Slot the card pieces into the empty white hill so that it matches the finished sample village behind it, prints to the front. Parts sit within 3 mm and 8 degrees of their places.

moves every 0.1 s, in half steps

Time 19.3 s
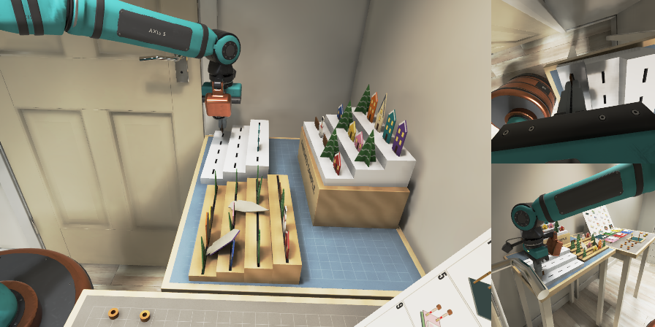C532 R486607475500600500600500495001

R498524500
R498524500
R498520500
R498516500
hold
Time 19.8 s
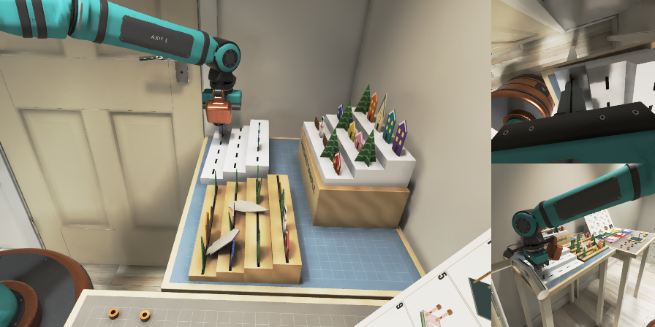C532 R486612475500600500600500495001

R498502498
hold
hold
R498498498500502500515
hold
hold
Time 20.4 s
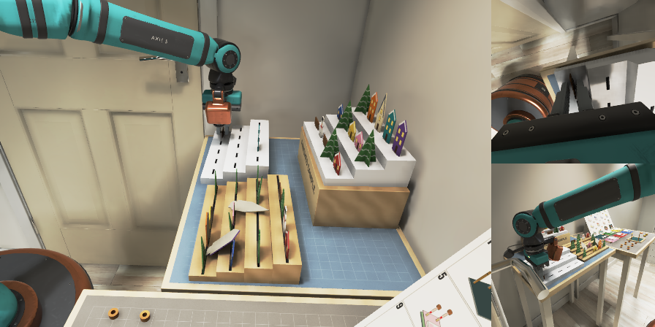C532 R486612475500600500600500494016

hold
R498496500
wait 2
R500466494
R503434482
R515410443500498500500
R526412402
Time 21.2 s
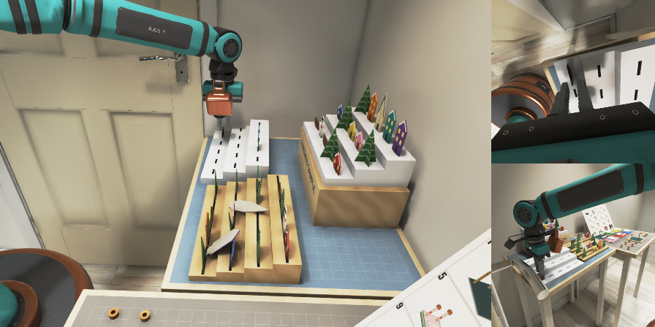C532 R488603471500600500600500494016

R540430365
R546452347
R548468339
R550478335500498500500
R550480333
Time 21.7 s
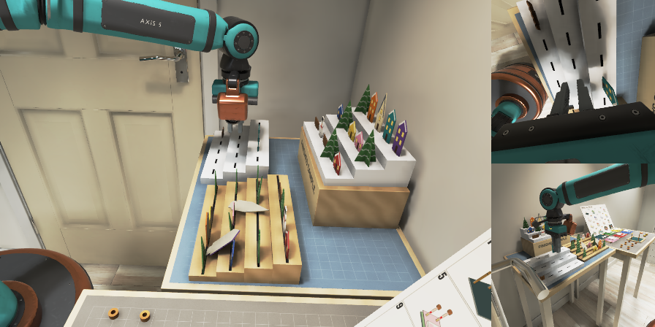C532 R498594439500600501600500495016

R550482331
R549482332
R549482334498498498500
R551482334
R551482334
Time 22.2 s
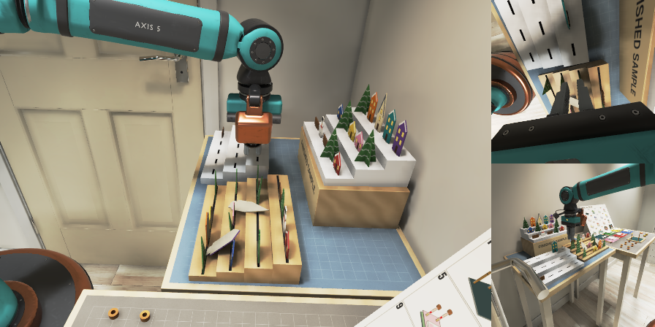C532 R507591408500600501600500496016

R550484332
R550482332498498500500
R549484334
R547488344
R539502373
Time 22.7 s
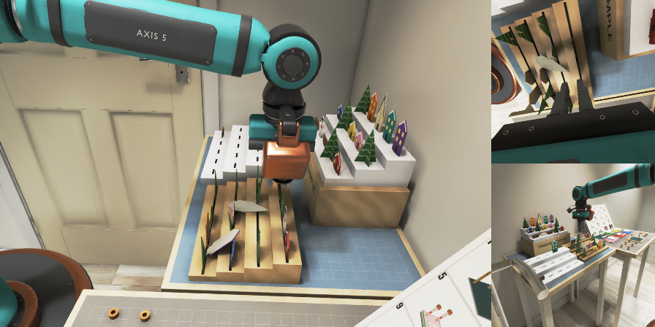C532 R519588371500600501600500497016

R526512409
R513516450
hold
hold
hold
hold
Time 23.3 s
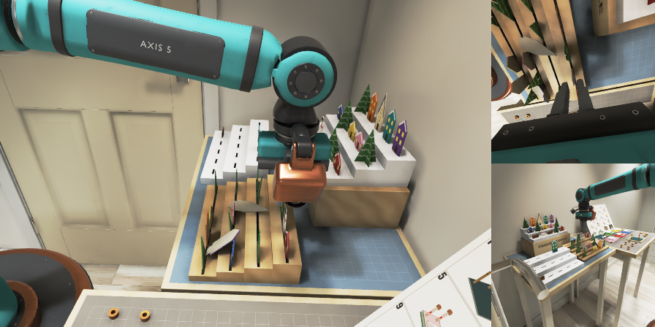C532 R522590362500600500600500498016

R498518498
R498536498
R498548498
R498544500
R498526500
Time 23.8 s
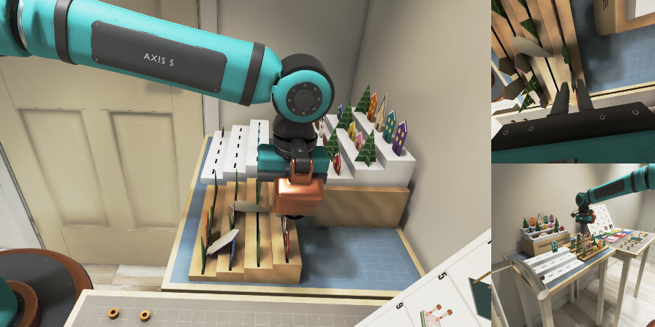C532 R522597362500600500600500498016

hold
hold
hold
R498498498500500500484
hold
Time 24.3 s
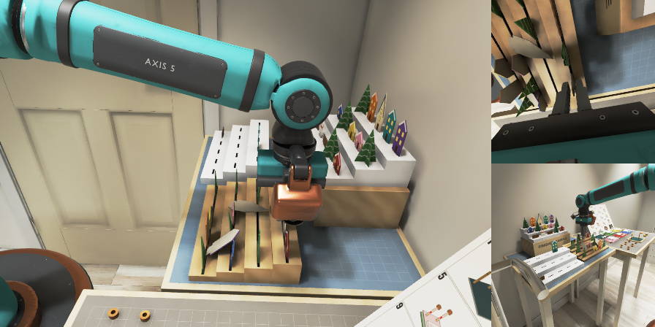C532 R522599362500600500600500498002

hold
hold
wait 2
R498478498
R498452500
R498410500
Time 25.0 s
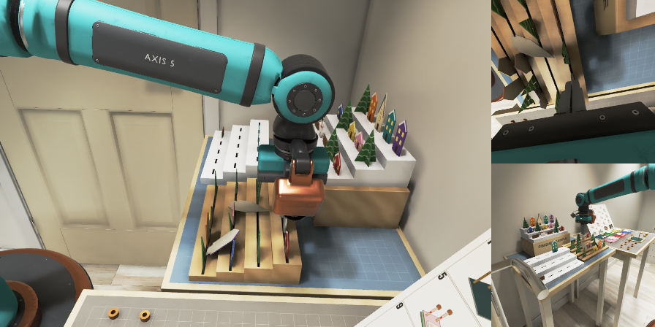C532 R522596362499600500600501498001

R494384506
R485386534
R472410569
R459454609
R449488635
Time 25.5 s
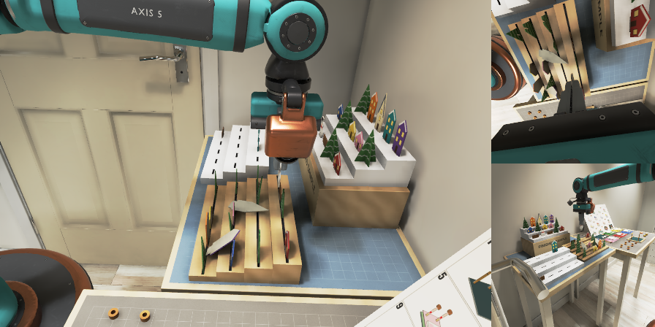C532 R517577374500600500600500497001

R444514648
R442528652500502500500
R442536650
R442538650
R443538650502502500500
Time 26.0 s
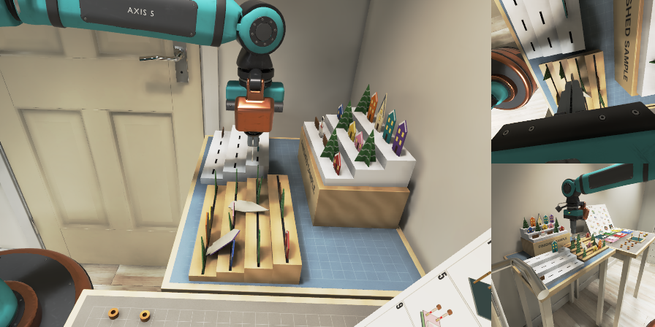C532 R506583406500600499600500496001

R443538650
R441538650
R442538651502502500500
R442538651
R443538651
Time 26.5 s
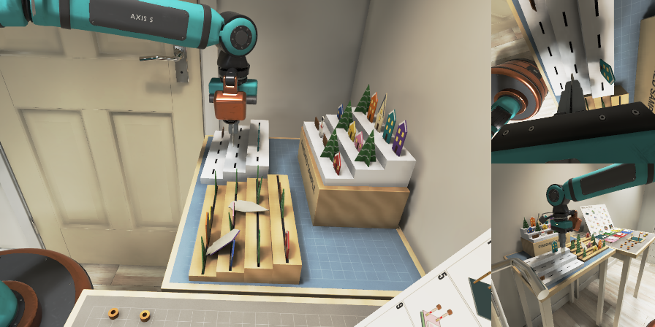C532 R495592437500600499600500495001

R445538647
R447540639
R457542608
R472542574502502500500
R484530537
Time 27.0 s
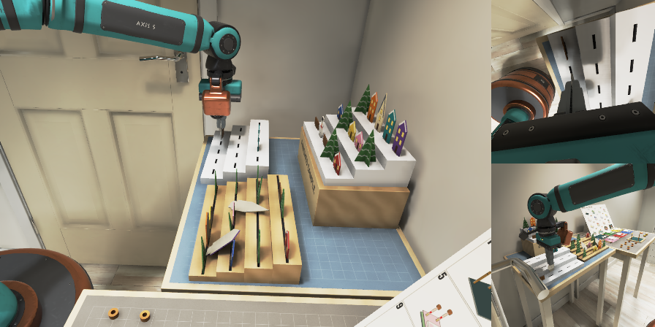C532 R486600461500600499600500494001

hold
hold
hold
R498508500
R498516500
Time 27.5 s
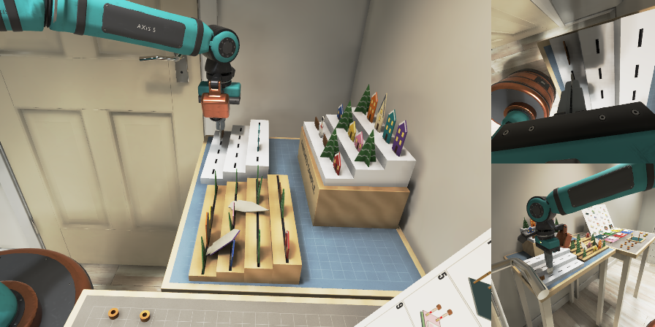C532 R485602462500600500600500494001

R498524500
R498524498
R498520498
R498514498
R498508498
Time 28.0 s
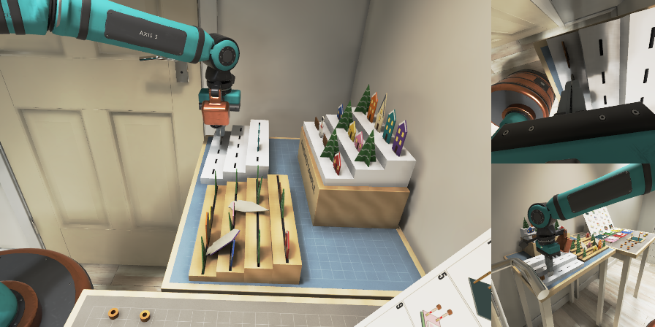C532 R485607462500600500600500494001

hold
hold
R498498500500500500515
hold
hold
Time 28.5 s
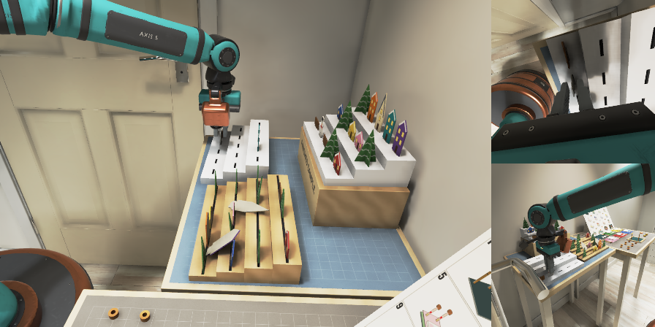C532 R485608462500600500600500494016

hold
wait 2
R498474498
R498448498
R500416494
R505402482
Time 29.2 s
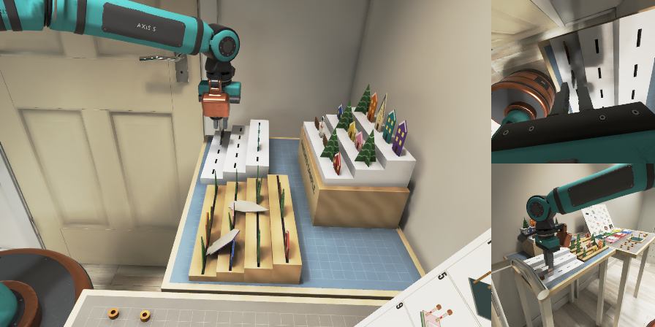C532 R486599462500600500600500494016

R525414446500498500500
R545438407
R561466374
R569484356500498500500
R571492350
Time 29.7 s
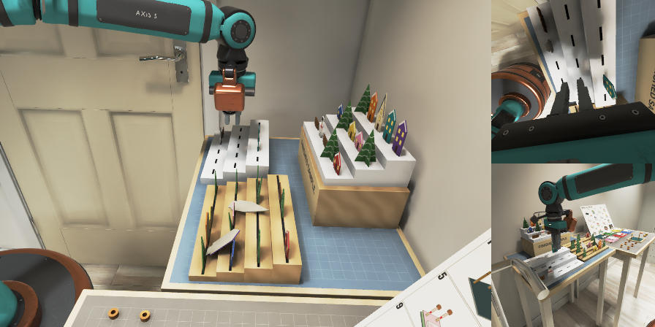C532 R496589441500600501600500495016

R573494348
R573496347498498498500
R573496347498496498500
R572498347
R571502349
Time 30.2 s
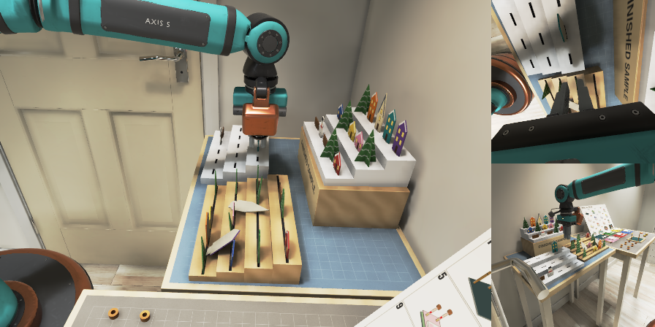C532 R510589413500600500600500497016

R568516358
R561532372498498500500
R544540409
R525542445
R508530478
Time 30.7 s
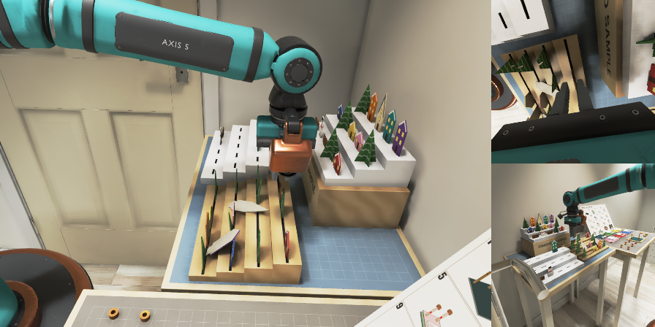C532 R522596389499600500600501498016

hold
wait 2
R498498498
hold
R498506498
R498520500
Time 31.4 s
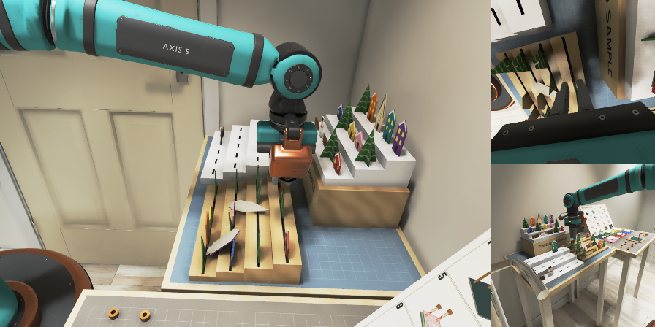C532 R522597388500600500600500498016

R498530500
R498534500
R498524498
R498512498
hold
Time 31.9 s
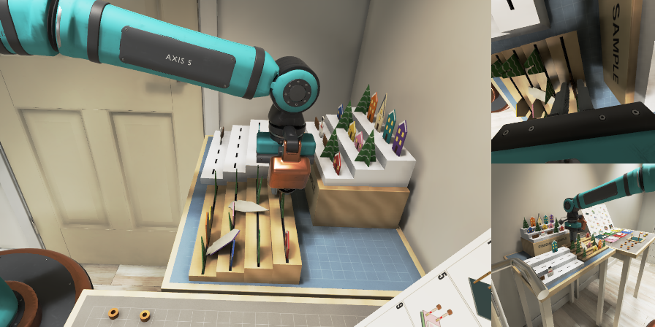C532 R522603388500600500600500498016

hold
R498498500502502500484
hold
hold
hold
hold
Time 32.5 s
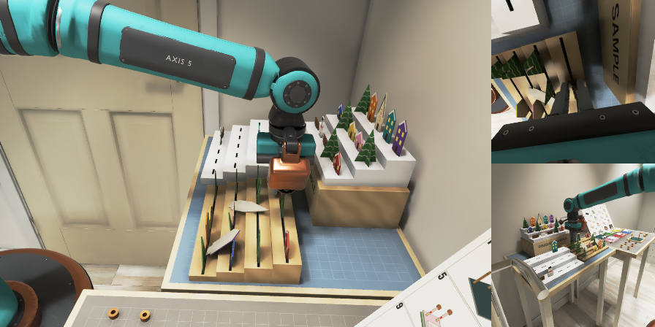C532 R522603388500600500600500497016

hold
hold
hold
R498472498
R496444500
